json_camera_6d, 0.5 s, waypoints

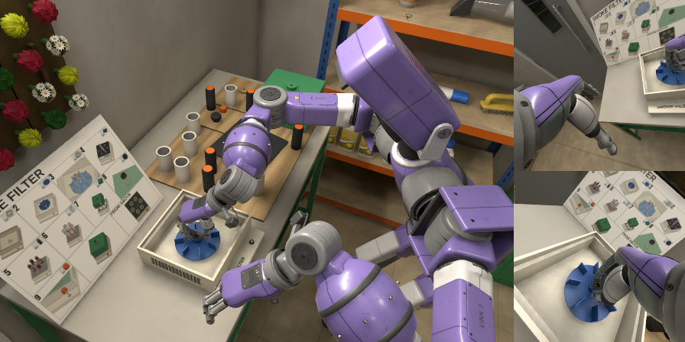R -156 167 986, -4 70 72, -99 -10 4, 18, tips 14 29 124, 23 62 125, 6 61 125, -10 43 56. L -27 246 706, -4 70 72, 99 -6 11, 96, tips 15 12 123, 21 -106 124, 4 -106 125, -13 -107 122. Base. Camera 882, 4 -70 -72
{"right": {"position": [-0.156, 0.167, 0.986], "rotation": [-0.095, 0.712, -0.696, -0.995, -0.097, 0.037], "gripper": 0.018, "thumb": [0.014, 0.029, 0.124], "index": [0.023, 0.062, 0.125], "middle": [0.006, 0.061, 0.125], "ring": [-0.010, 0.043, 0.056]}, "left": {"position": [-0.027, 0.246, 0.706], "rotation": [-0.116, -0.716, 0.688, 0.993, -0.058, 0.106], "gripper": 0.096, "thumb": [0.015, 0.012, 0.123], "index": [0.021, -0.106, 0.124], "middle": [0.004, -0.106, 0.125], "ring": [-0.013, -0.107, 0.122]}, "base": [0.000, 0.000, 0.000]}

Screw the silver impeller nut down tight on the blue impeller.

{"right": {"position": [-0.157, 0.165, 0.984], "rotation": [-0.609, 0.552, -0.569, -0.792, -0.465, 0.396], "gripper": 0.003, "thumb": [0.017, 0.053, 0.116], "index": [0.022, 0.050, 0.121], "middle": [0.005, 0.051, 0.120], "ring": [-0.010, 0.042, 0.056]}, "left": {"position": [-0.028, 0.246, 0.706], "rotation": [-0.116, -0.717, 0.687, 0.993, -0.059, 0.106], "gripper": 0.096, "thumb": [0.015, 0.012, 0.123], "index": [0.021, -0.106, 0.124], "middle": [0.004, -0.106, 0.125], "ring": [-0.013, -0.107, 0.122]}, "base": [-0.001, 0.000, -0.001]}
